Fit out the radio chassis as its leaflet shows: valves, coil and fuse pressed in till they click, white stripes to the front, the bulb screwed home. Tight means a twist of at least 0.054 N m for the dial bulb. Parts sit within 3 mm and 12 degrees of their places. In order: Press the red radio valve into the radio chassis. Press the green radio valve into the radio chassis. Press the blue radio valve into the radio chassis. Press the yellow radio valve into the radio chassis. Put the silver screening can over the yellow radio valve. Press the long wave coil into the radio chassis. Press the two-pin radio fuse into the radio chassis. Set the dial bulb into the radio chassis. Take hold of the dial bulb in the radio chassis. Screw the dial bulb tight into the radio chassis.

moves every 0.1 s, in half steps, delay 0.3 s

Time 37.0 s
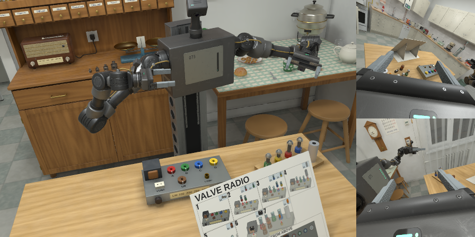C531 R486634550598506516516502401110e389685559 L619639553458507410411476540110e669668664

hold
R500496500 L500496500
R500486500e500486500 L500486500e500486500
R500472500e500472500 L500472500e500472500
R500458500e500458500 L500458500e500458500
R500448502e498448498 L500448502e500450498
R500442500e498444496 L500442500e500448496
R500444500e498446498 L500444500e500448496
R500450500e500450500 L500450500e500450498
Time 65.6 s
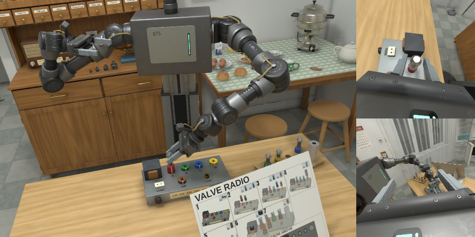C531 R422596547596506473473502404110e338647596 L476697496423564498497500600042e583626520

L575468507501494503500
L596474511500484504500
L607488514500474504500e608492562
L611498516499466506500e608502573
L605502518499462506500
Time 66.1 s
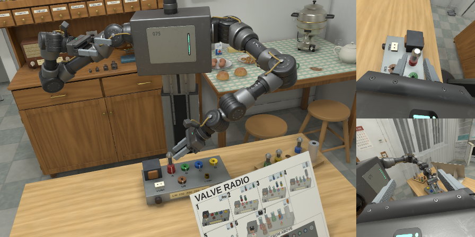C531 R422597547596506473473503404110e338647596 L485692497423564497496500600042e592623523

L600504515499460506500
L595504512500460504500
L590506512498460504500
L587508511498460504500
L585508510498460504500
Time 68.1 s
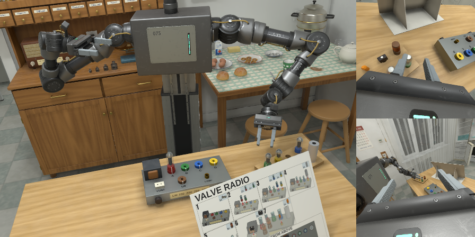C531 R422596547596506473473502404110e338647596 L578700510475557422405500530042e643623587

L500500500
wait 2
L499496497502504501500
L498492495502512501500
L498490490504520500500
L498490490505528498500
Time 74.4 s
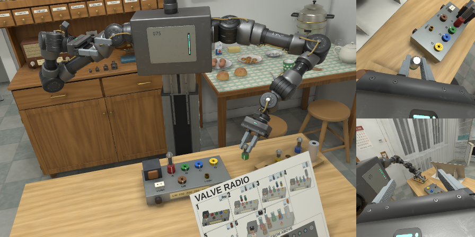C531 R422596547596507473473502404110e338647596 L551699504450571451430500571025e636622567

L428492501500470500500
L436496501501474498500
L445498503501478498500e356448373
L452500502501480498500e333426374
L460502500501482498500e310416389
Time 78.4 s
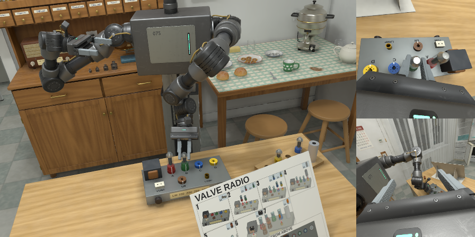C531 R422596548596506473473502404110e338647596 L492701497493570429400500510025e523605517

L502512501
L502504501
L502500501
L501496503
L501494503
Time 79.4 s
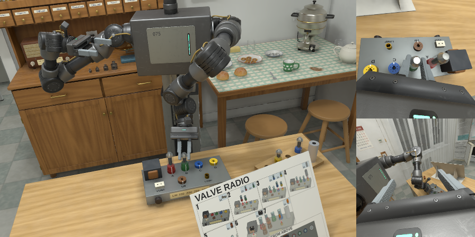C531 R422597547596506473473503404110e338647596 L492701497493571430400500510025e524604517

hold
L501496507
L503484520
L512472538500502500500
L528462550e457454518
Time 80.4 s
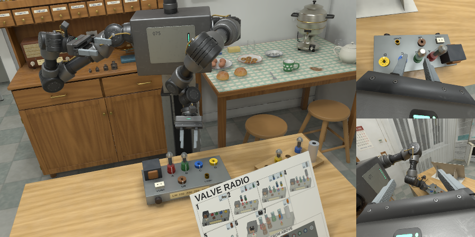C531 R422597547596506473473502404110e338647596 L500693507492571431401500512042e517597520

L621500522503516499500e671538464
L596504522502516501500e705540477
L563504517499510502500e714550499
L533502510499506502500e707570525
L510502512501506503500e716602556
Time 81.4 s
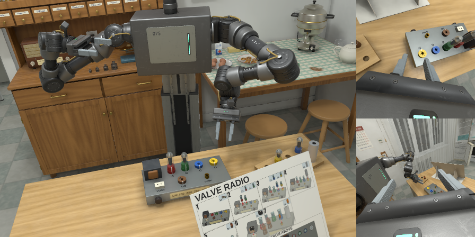C531 R422597547596506473473503404110e338647596 L536693514480573435404499528042e599624527

L523496503498504499500e579558610
L526496506497506501500e574542623
L540498509497508501500e585526647
L553498511496510503500e586500652
L558494509496512503500
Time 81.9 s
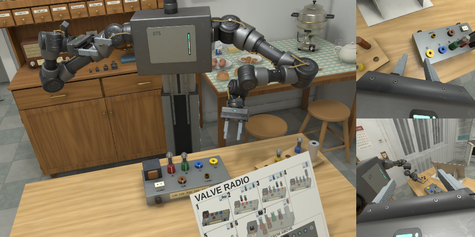C531 R422596547596506473473502404110e338647596 L543693515479573435405500530042e619639550

L567494510495514504500
L586498512495518504500
L606500516493520505500
L619500518490520506500
L618502520490520506500
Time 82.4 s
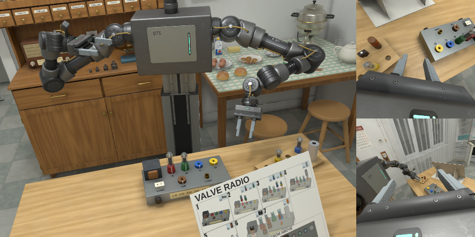C531 R422596547596506473473502404110e338647596 L557693518473572436408500539042e637637581

L618504520490520506500
L618506520491518504500
L618508520490516506500
L618508520490516506500
L617510522492514507500
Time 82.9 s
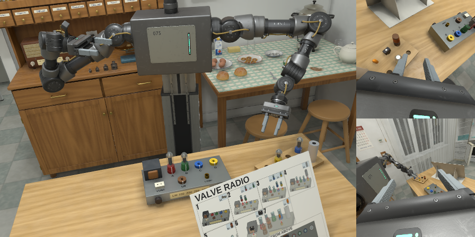C531 R422596547596506473473502404110e338647596 L585694522460566437415500553042e646607598

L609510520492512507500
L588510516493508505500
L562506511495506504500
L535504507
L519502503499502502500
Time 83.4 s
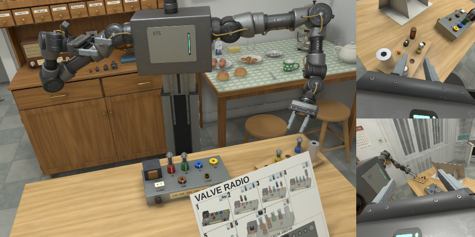C531 R422596547596506473473502404110e338647596 L613696527449559438422500563042e646596599

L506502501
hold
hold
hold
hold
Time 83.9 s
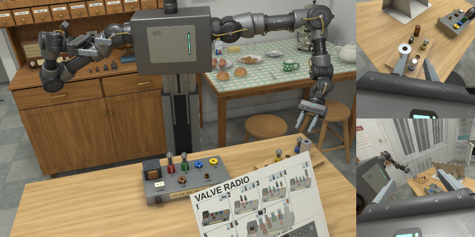C531 R422597547596506473473502404110e338647596 L620696528447558438424500565042e646598600

L496510495
L493520492
L488536487
L486546484
L485550486
L490542488498500499500
L496534495
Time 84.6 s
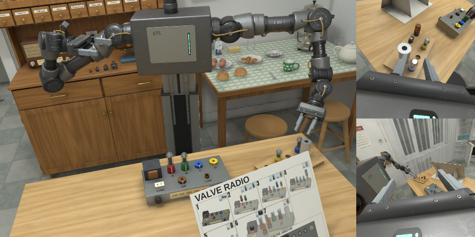C531 R422597547596506473473502404110e338647596 L618701526447558438424500565042e646605599

L496526498
L498516499
L500510500
hold
hold
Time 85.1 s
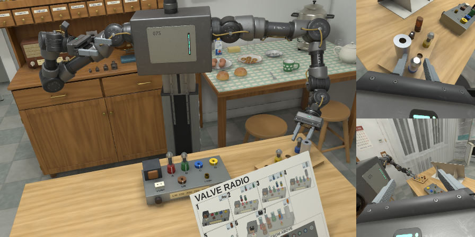C531 R422597547596507473473502404110e338647596 L616710524447557438424500565042e646613599

hold
L500500500500500500473
hold
hold
hold
hold
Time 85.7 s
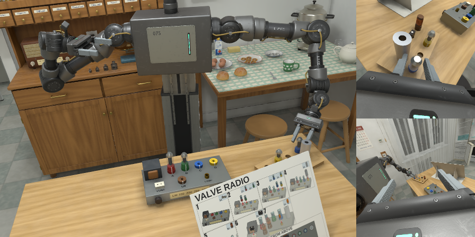C531 R422597547596506473473502404110e338647596 L616711524447557438424500565042e646614599

hold
L500496500
L500490500
L500478500
L499464502
L499460502
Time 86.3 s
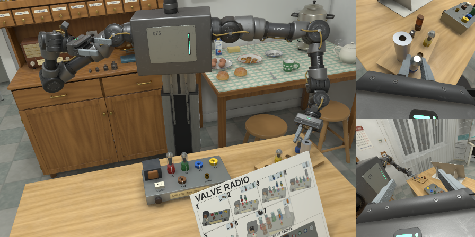C531 R422597547596506473473502404110e338647596 L616711524447557438424500565025e646614599

L498468499
L498482499
hold
hold
L502500501
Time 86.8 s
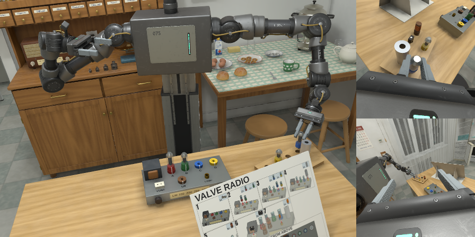C531 R422597547596506473473502404110e338647596 L616703524447557438424500565025e646607599

hold
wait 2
L484492496
L465482493
L438466489500502500500
L422456485500506500500
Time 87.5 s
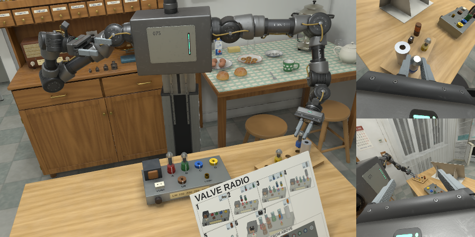C531 R422597547596506473473502404110e338647596 L616703524447557438424500565025e646606599

L404450482500508500500
L393452481500510500500
L383464478500510500500
L379480478500512500500
L377492478502514501500
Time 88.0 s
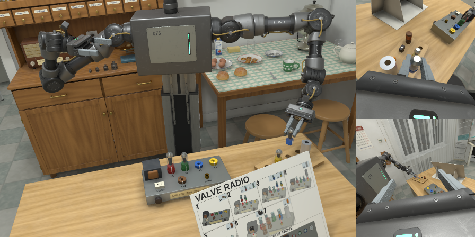C531 R422597547596506473473502404110e338647596 L602695522445557439426500567025e646602599

L377498478500514500500
L379500478500514500500
L376502479500514500500e477604457
L374502478500514500500e468602443
L377502477500514500500
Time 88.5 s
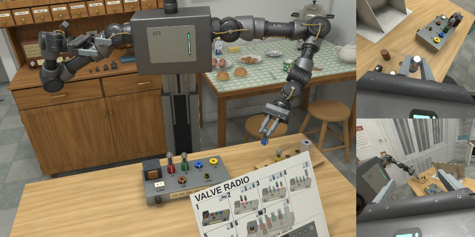C531 R422597547596507473473502404110e338647596 L570691516439557445433500575025e645619595

L377502477500514500500
L377502477500512500500
L374500478500510500500
L379500478500510500500
L397500481500508500500
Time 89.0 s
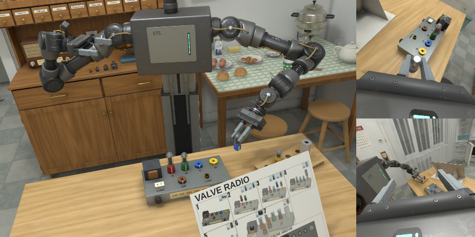C531 R422597547596507473473502404110e338647596 L543691511434557452441501581025e637638583

L421502487
L450500492500502500500
L471500496
hold
L496500500
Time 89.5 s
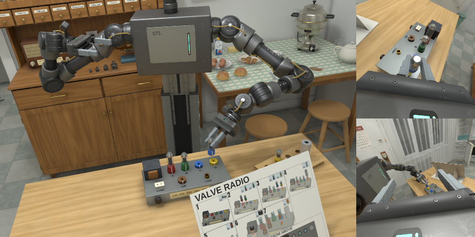C531 R422597547596506473473503404110e338647596 L515692506430557457448501585025e619656564

L500500500
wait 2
L493500496502502501500
L483502489
L471506483
L466508478
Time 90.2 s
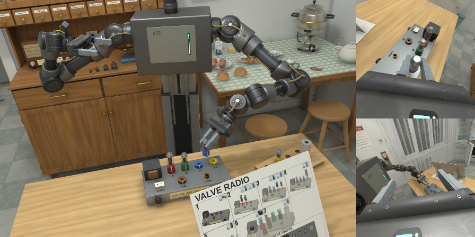C531 R422597547596506473473502404110e338647596 L513692506430557457448501585025e618657563

L467512481
L476514485
L487516491
L493514496
L498514499
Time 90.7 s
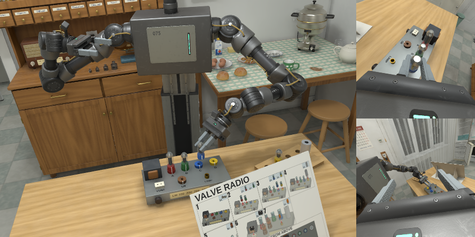C531 R422597547596506473473503404110e338647596 L506694502430557458449500586025e611661558

L500514500
L500514500
L500514500
L500518500
L500522500
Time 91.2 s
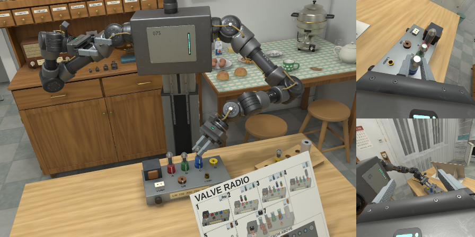C531 R422597547596506473473502404110e338647596 L505697501429557458449500586025e610663559

L500524500
L500526500
L500528500
L500526500
L500522500
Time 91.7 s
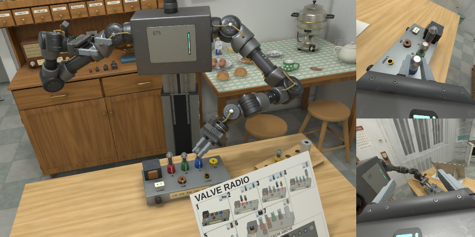C531 R422596548596506473473502404110e338647596 L505699501429556457449500586025e610664560

L500520500
L500514500
L500504500
L500500500
L500496500
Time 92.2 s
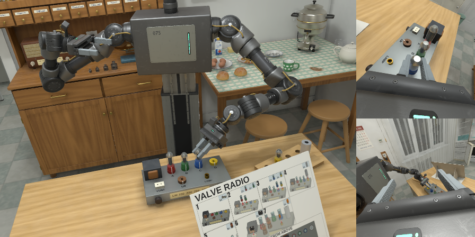C531 R422596548596506473473502404110e338647596 L505700501429556457449500586025e609664560

L500494500
hold
L502494501
hold
L502494501500500500500
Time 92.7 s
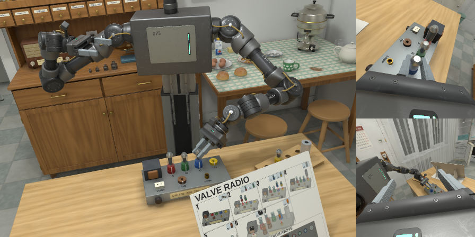C531 R422597547596506473473503404110e338647596 L504700501430557458449500586025e609664559

hold
hold
L501494503498500499517
hold
hold
hold
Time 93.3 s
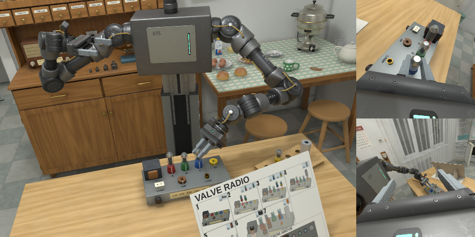C531 R422597547596506473473503404110e338647596 L504700500430558459449499586025e609664559

L502504501
hold
L509498505
L520488513
L542476524500498500500
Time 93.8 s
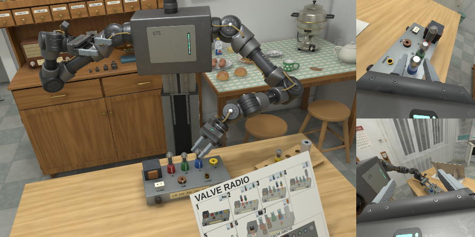C531 R422597547596506473473502404110e338647596 L505699501430558458449500586042e609663559

L563468530503496499500
L578470527504486497500
L587482515505474494500
L582494506506464492500
L576500501507460490500
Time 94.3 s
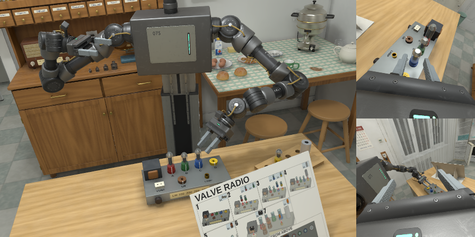C531 R422597547596506473473502404110e338647596 L516694505432559456445499584042e619657565

L567502501507460490500
L563504501509460491500
L560506501511460492500
L558506500511460492500
L555506501510460494500
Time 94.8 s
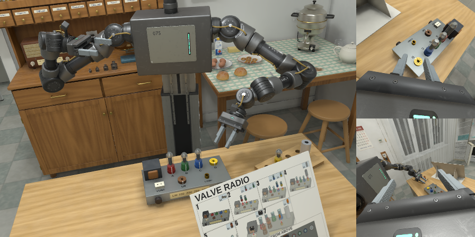C531 R422597547596506473473502404110e338647596 L532693506450565443424500565042e626651570

L555508501512460495500
L553508502512460495500
L553508502512460495500
L552508504513460496500e473458421
L553508502513460496500e469446412
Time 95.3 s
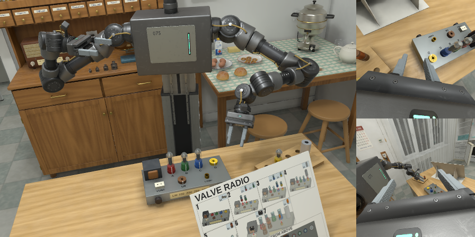C531 R422597547596506473473502404110e338647596 L546695507474573436407499537042e628647568

L553508502513460496500e466434408
L553510502513460497500e463412414
L555510503514458498500e467406420
L558510505514458498500e468408434
L560510506514458498500e474428453
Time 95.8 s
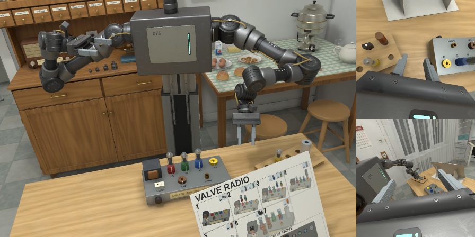C531 R422597547596506473473502404110e338647596 L559696508498579439400499502042e621633548

L559512508513460500500e484442474
L559512508514460503500e497458492
L560514510514458503500e505462496
L563514509513460505500e512464508
L567516510512460504500e516460513
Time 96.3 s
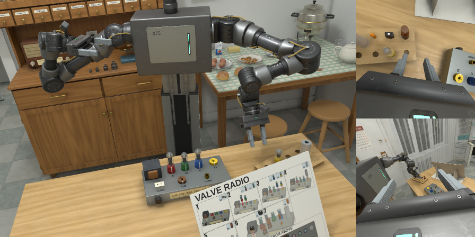C531 R422597547596506473473503404110e338647596 L571699509514585449404499472042e617618540

L565518509511464505500e524472523
L557514507507470504500e524484523
L546514508505478503500e524500523
L529506504504486502500e516500517
L516506504e510502512
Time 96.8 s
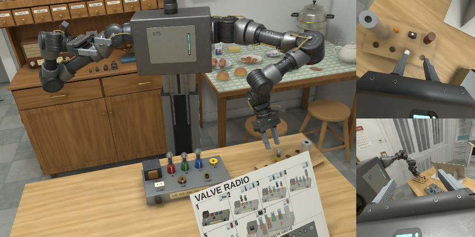C531 R422597547596506473473503404110e338648596 L587703511526590465419500441042e621610543

Le504500505
L502500501500500500500
hold
hold
hold
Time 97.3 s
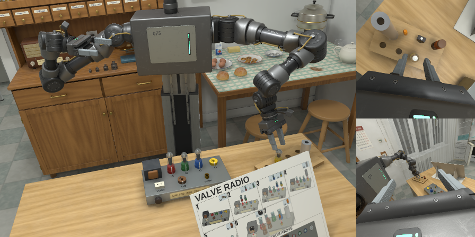C531 R422597547596506473473503404110e338647596 L591704512527591468423500436042e624610546

L501510498
L503524495
L505536494497498501500
L505542494
L504536497
L503528499
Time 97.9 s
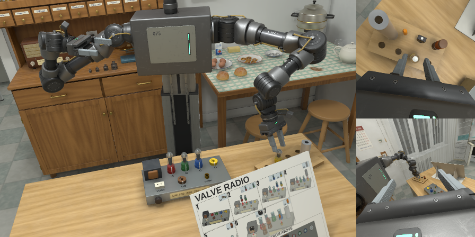C531 R422597547596506473473502404110e338647596 L592708511527591468423500436042e624612546

L500518500
L500512500
hold
hold
hold
